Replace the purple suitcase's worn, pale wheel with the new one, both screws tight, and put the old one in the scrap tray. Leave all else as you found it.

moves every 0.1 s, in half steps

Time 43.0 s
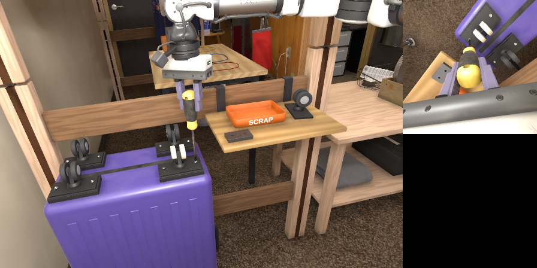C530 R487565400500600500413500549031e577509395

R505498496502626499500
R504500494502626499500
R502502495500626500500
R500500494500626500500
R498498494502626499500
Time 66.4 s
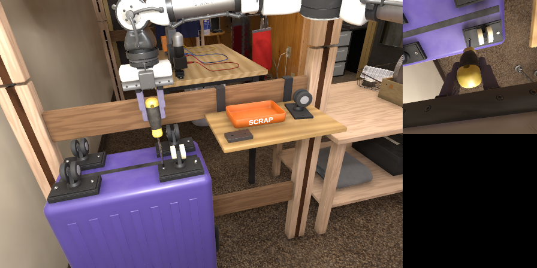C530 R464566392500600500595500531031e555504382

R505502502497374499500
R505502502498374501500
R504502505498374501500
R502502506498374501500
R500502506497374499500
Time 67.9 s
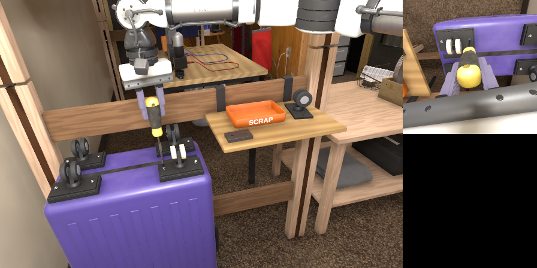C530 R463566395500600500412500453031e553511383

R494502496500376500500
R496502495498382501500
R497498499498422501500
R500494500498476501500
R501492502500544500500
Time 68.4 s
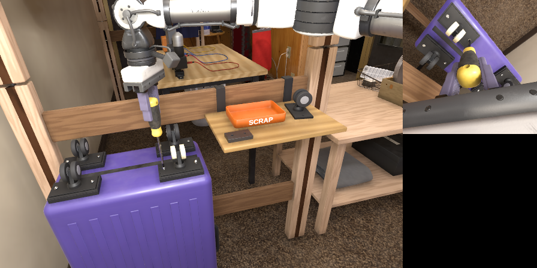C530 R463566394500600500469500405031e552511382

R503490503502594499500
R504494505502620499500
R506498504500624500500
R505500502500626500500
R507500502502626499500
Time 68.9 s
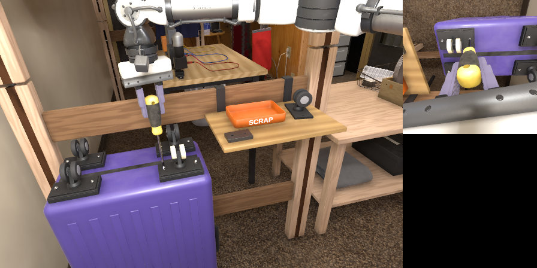C530 R464565395500600500408500461031e553510383

R506500498502626499500
R506500498502626499500
R505498496500626500500
R503498497501626502500
R503500497503624501500
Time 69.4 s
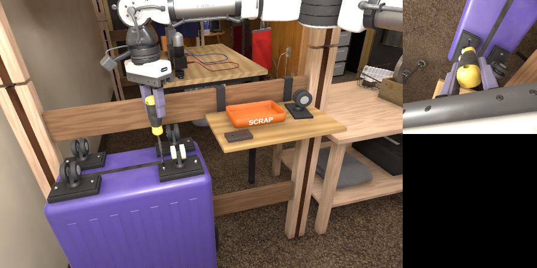C530 R465565395500600500424500565031e555508383

R502500495502624499500
R502500493500626500500
R500500494500626500500
R501500496502626499500
R498498494502626499500
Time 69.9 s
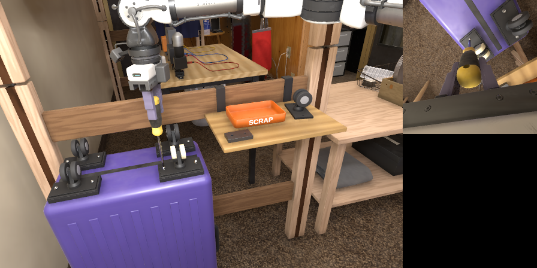C530 R465565393500600500534500594031e555506383

R496498495502626499500
R494500496500626500500
R495500498500626500500
R495500498500626500500
R494498500502626499500
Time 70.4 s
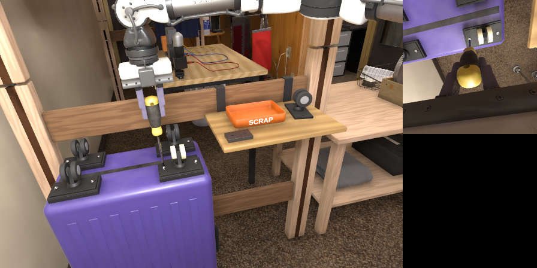C530 R464565392500600500599500512031e554504382

R494500502502618499500
R496506501502576499500
R500512500500530500500
hold
hold
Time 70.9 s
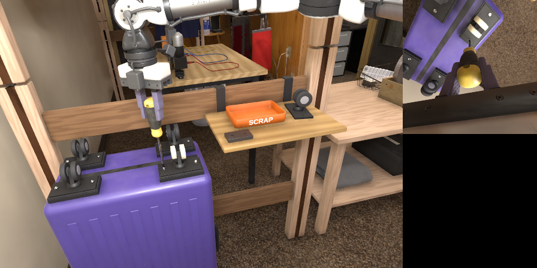C530 R463566392500600500591500458031e553503381

hold
R502504499500452500500
R504504499498402501500
R506504500498376501500
R507504502498374501500
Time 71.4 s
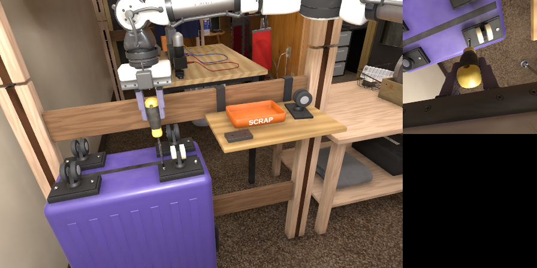C530 R464566392500600500598500520031e554504382

R507504502498374501500
R505504502499372498500
R503502503499372498500
R504502505497372499500
R502502506498374501500
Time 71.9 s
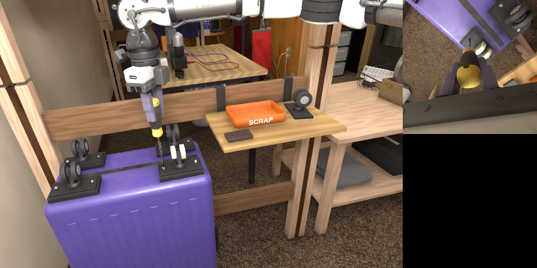C530 R465566393500600500536500593031e555506383

R502502506498374501500
R500502506498374501500
R498502507497374499500
R498502505497374499500
R497502503500374500500
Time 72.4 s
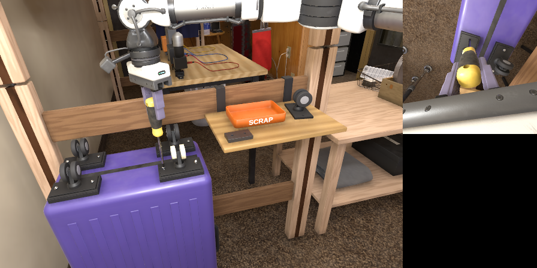C530 R465566395500600500433500574031e555509383

R497502503498374501500
R495502504498374501500
R494502500499374498500
R493502498500374500500
R493502498500374500500
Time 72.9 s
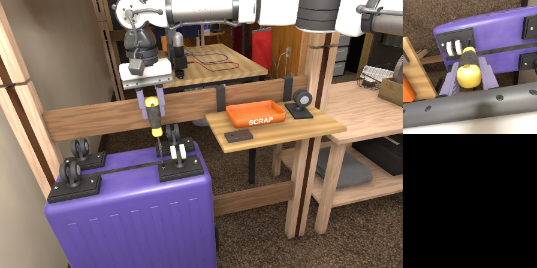C530 R464566395500600500407500463031e553510383

R495502498498374501500
R495502498498374501500
R497502497498382501500
R497498497500424500500
R499494498500478500500
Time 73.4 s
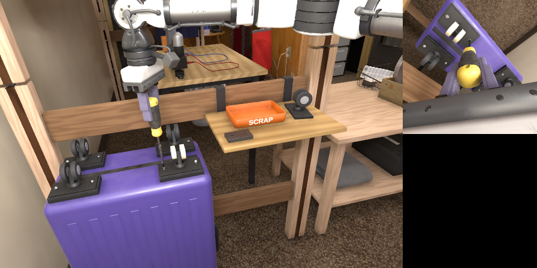C530 R463566394500600500469500405031e552511382

R501492502500544500500
R504492505500594500500
R504496505502620499500
R503498503502624499500
R504498501501624502500
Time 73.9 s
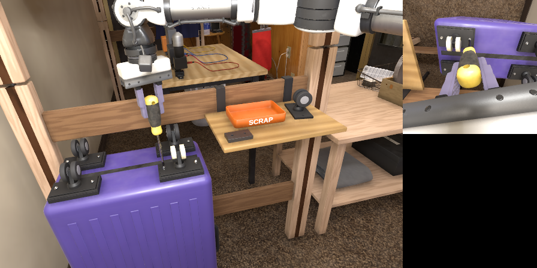C530 R463565395500600500408500461031e553510382

R507498502501626502500
R507500502500626500500
R506500498500626500500
R505500496502626499500
R505498496502626499500
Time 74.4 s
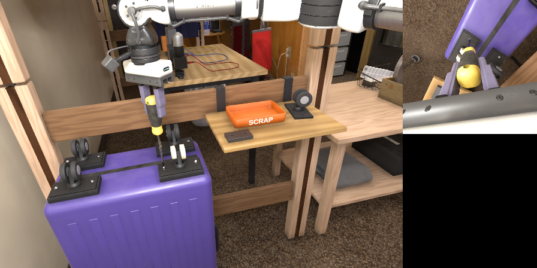C530 R465565395500600500424500565031e555508383

R504498494500626500500
R502500495500626500500
R502500495500626500500
R500500494502624499500
R498500494502624499500
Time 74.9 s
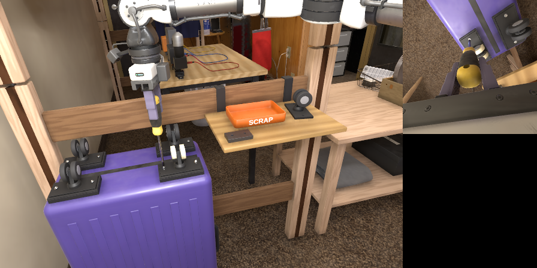C530 R465565393500600500523500597031e556506383

R498500494502626499500
R497500497500626500500
R497498497500626500500
R495500498502626499500
R493498498502626499500
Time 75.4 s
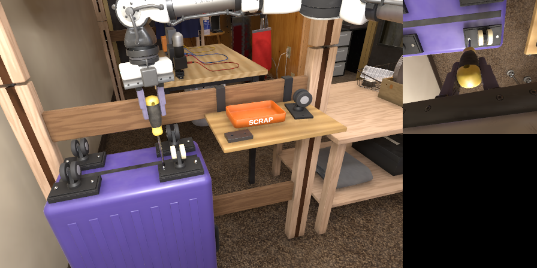C530 R464565392500600500597500523031e555504382

R493498498502626499500
R494500500500618500500
R496506501500576500500
R501512502500532500500
hold
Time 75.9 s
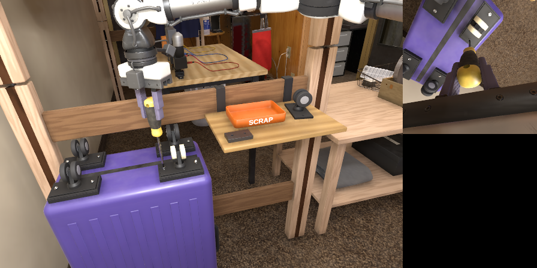C530 R463566393500600500590500457032e553503381

R500504500
hold
hold
R504504499500454500500
R506504498500410500500
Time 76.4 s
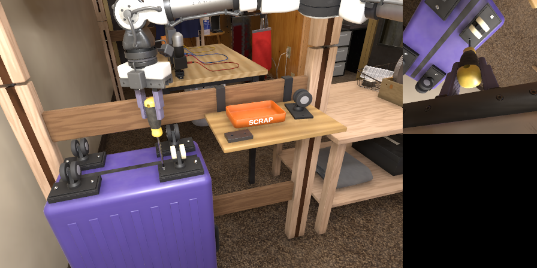C530 R464566392500600500597500475031e553503381

R506504498498386501500
R504504501497384499500
R505504502497384499500
R505504502500384500500
R505504502498382501500
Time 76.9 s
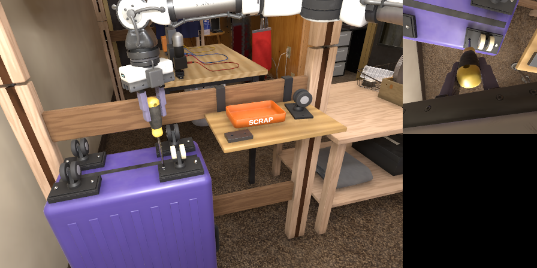C530 R465566393500600500573500568031e555505383

R503504503498382501500
R504504505500384500500
R502504506500384500500
R502502506497384499500
R500502506497382499500
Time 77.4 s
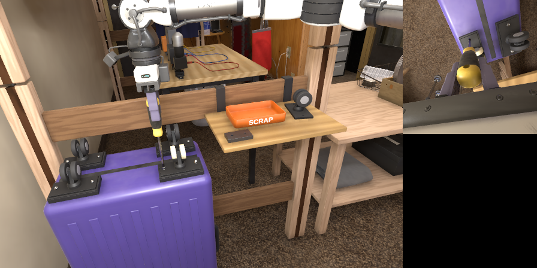C530 R465566394500600500482500598031e556507384

R499502504500382500500
R498502505500392500500
R497502503500430500500
hold
R500502500500494500500
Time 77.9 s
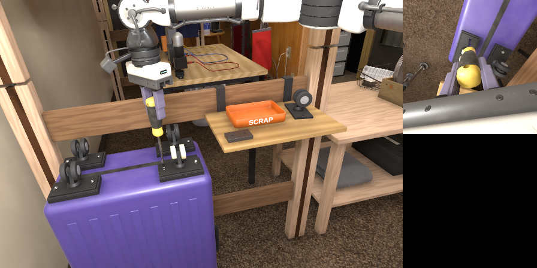C530 R465566395500600500428500569031e555509383

hold
hold
R499466498502504499507
R499430498501508497500
R506398498502512495500
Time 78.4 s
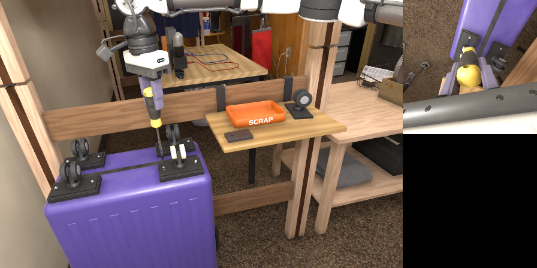C530 R465557395501600501430500571032e555505383

R519400500504514494500
R556430508505514496500
R595464517505516496500
R628490525504518494500
R641498527504518492500
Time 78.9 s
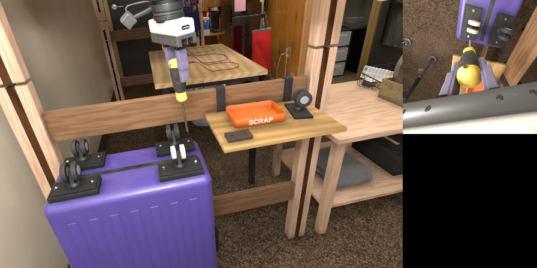C530 R486545398505600505440499580032e569495388

R645502527503520490500
R646500529504520492500
R648502528504520492500
R649502530503520490500
R646502529501520491500
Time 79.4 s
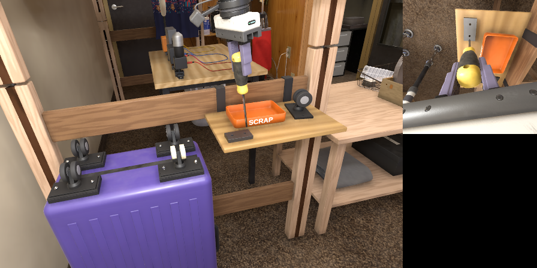C530 R522545405513599507455500589032e602489394

R645502532501520491500
R647502533504520492500
R645502534503520490500
R645504534503520490500
R639508534501518491500e605504467
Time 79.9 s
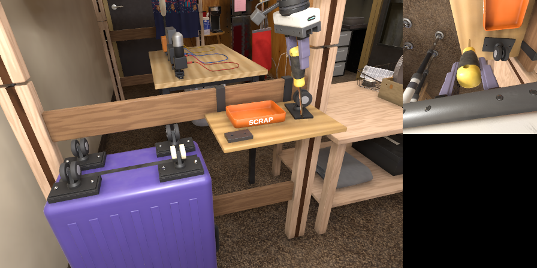C530 R555546412520598507469500595032e632486389

R614522528502516493500e584518475
R579538519501514496500
R526546508
R482542498499504503500
R443542488499502509500
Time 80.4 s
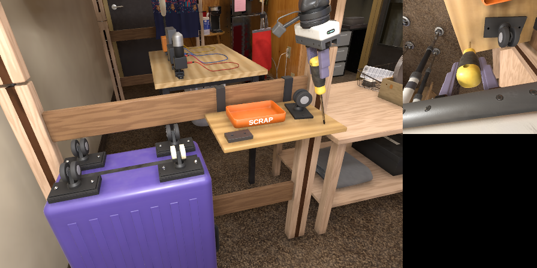C530 R569554415523597505479500598032e643491386

R424552484497502516500
R419566482496500518500
R422570483496500518500
R431572484496500518500
R440574485496500518500
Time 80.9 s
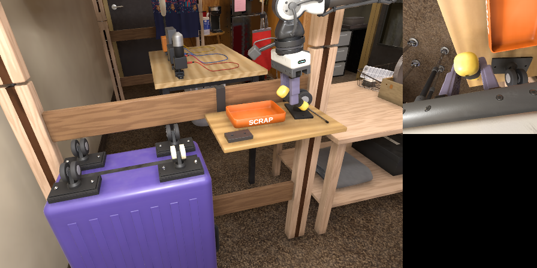C530 R550571411509600502479500598032e634502393

R456568490497500516500
R469556492498500513500
R479548495497500510500
R484546497498500507500
R489544498
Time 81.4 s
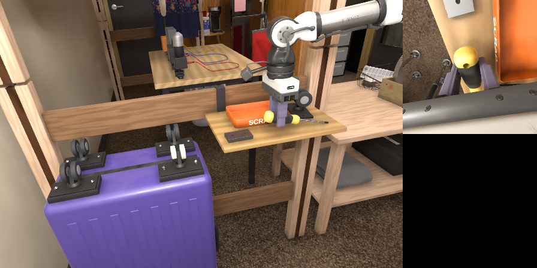C530 R544585410501600500479500598032e632512396

R493542498
R495532498
R497522499
hold
hold
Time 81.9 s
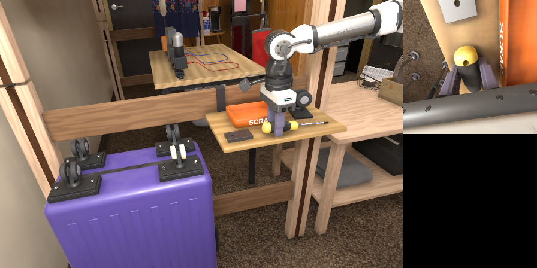C530 R543591410501600500479500598032e631515396

hold
R501500502499500503512
hold
hold
hold
hold
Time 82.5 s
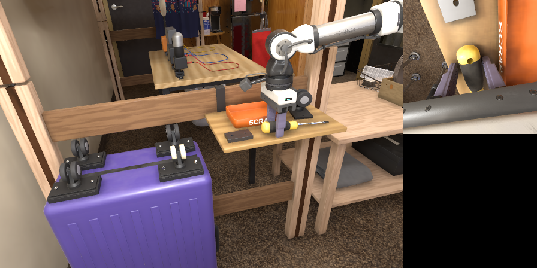C530 R543591410500600500479500598044e631516396

hold
hold
R496468499500498500510
R490438497500494500500
R471434495500482500500
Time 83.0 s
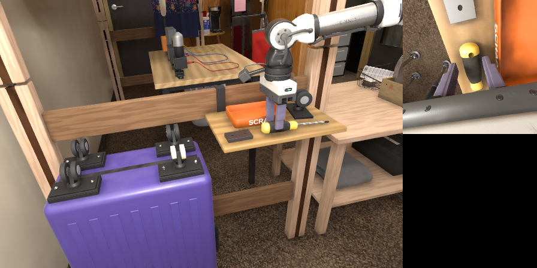C530 R542583409500600500476500597044e631512396

R448456491500464500500
R407484484500438500500
R378504477500418500500
R359514473500408500500
R357516474500404500500
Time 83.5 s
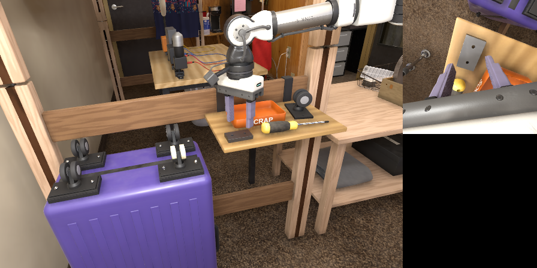C530 R514581405500600500424500565054e608513400

R359516473500404500500
R360516475501404502500
R364516476501408502500
R374516479501416502500
R403516483501436502500
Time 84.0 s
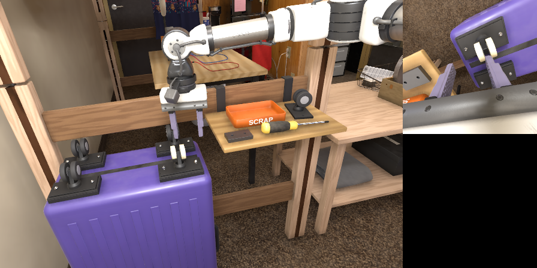C530 R483584399501600500400501497054e573518394

R435514491501456502500
R469510496501478502500
hold
hold
hold
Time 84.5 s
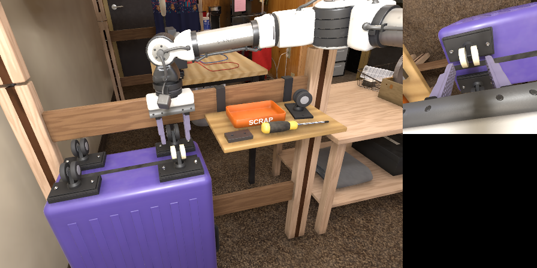C530 R475586398500600500403500477054e565520390

R501528504500502500500
R502556506500504500500
R503568503
R501556502
R500532500
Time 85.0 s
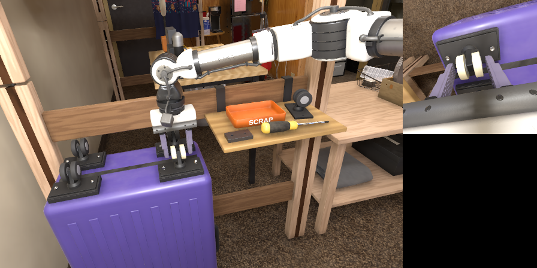C530 R475598399500600500402500479054e564525390

R500512500
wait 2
R500500500500500500460
R500500500500500500460
R500500500500500500460
hold
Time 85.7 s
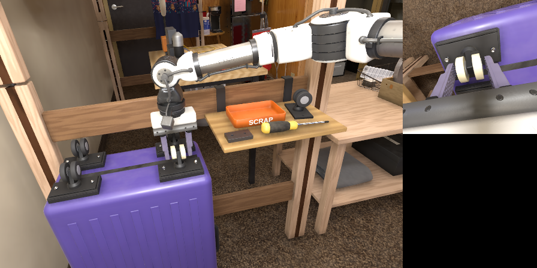C530 R475599399500600500402500479044e564526390

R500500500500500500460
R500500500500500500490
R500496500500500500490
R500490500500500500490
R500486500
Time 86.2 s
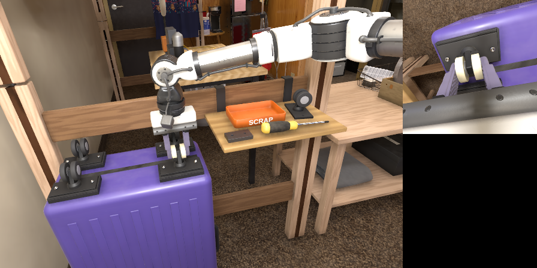C530 R475598399500600500402500479038e564526390

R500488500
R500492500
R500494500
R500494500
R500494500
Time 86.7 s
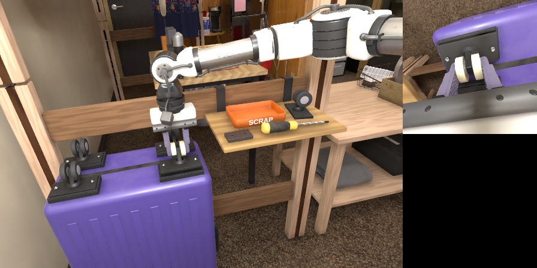C530 R475596399500600500402500479038e564525390

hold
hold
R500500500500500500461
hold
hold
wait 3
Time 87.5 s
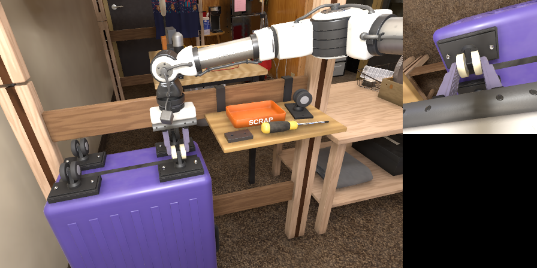C530 R475596399500600500402500479037e565525390

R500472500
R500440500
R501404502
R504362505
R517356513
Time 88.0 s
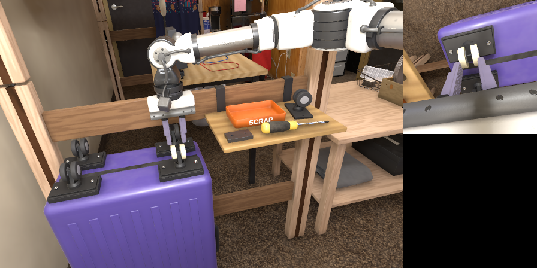C530 R475582399499600500402499479020e566517391

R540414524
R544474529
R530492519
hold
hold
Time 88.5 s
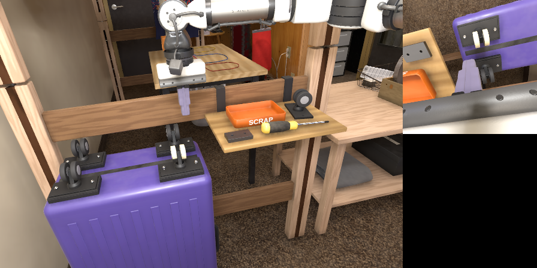C530 R482570403499600500402499479000e573511393

R481536488500500500540
R467568478500500500540
R463586473499500498540
R469576479499500498540
R483544487500500500540
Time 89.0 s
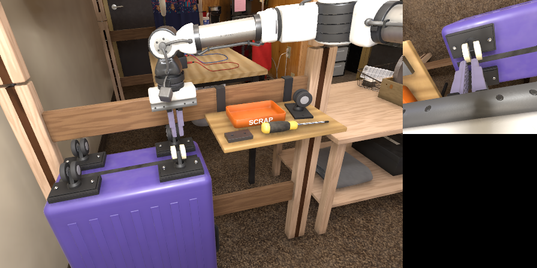C530 R476583399500600499402500479007e565519391

R494516496503500501539
hold
R501498502500500500500
hold
R500500500
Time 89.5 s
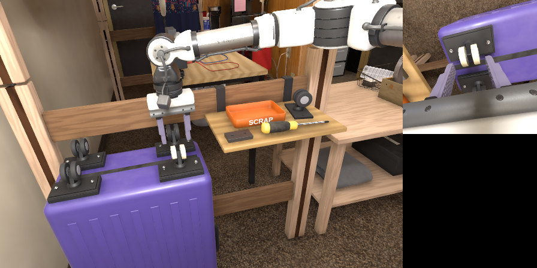C530 R475587399500600500402500479054e565520390

hold
hold
hold
R500526500
R499554498
R501564497
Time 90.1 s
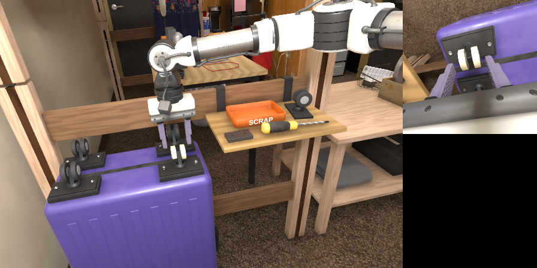C530 R475592398500600500402500479054e564522390

R500552500
R500530500
hold
hold
hold
R500500500500500500460
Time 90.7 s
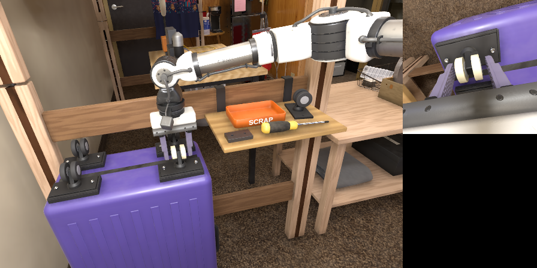C530 R475599398500600500402500479054e564526390

R500500500500500500460
R500500500500500500460
R500500500500500500460
R500500500500500500490
R500500500500500500490
R500498500500500500490
R500492500
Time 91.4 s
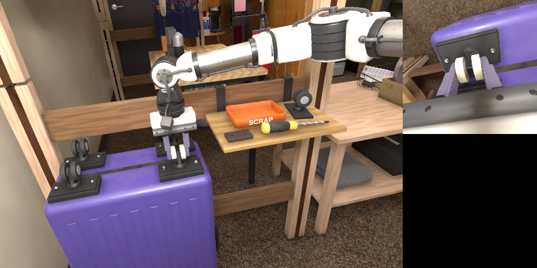C530 R475599398500600500402500479038e564526390

R500486500
R501486502
R500488500
R500486500
R500484500
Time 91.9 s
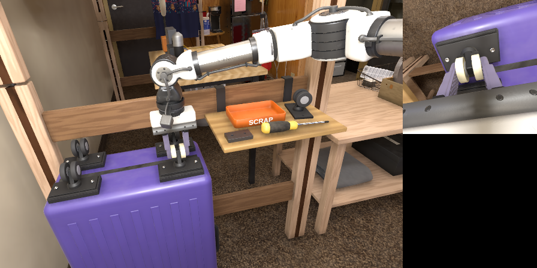C530 R475598398500600500402500479038e564525390

R500482500
R500482500
hold
hold
hold
hold
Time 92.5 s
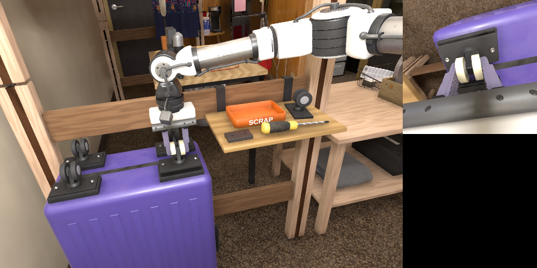C530 R475596398500600500402500479038e564524390

hold
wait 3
R500472500
R500440500
R500406500
R503398503
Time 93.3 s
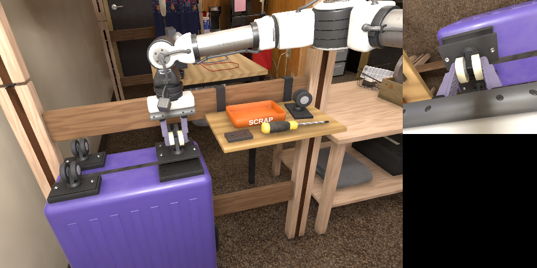C530 R475585398500600500402500479038e565519390

R517406513
R536428525
R566456543500502500500
R588480558
R602492568
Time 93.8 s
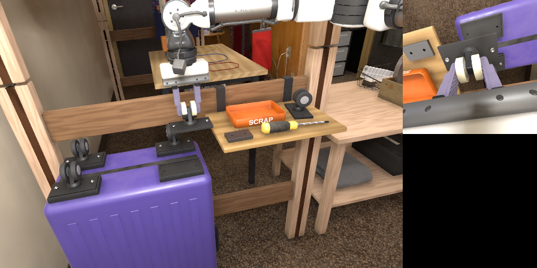C530 R487570406500600501402500480038e577510395

R604496567497502499500
R604496567499504498500
R604496567500504500500
R605496569
R602496568500502500500
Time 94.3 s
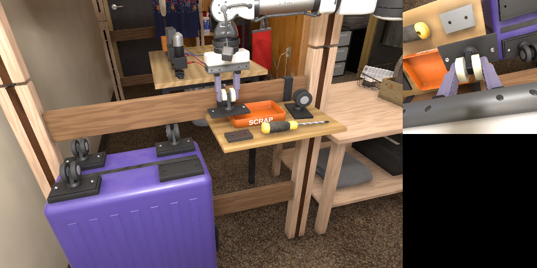C530 R511569421500600500402500482038e602509399

R592498561
R577500551499502498500
R558504537
R538504525
R517504513
